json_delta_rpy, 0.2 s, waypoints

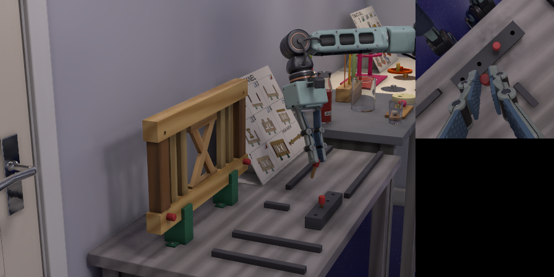R 393 -58 904, -31 22 -92, 42 90 7, 14. Base. Camera -190 1494 1419, 48 -83 -28, -87 -50 -2

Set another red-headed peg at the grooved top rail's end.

{"arm": {"position": {"x": 15.9, "y": -2.8, "z": 14.0}, "rotation": {"roll": -2.4, "pitch": -8.7, "yaw": 2.7}, "grip": 0.00}, "base": {"forward": 0.2, "left": 0.0, "turn_left": 0.0}}
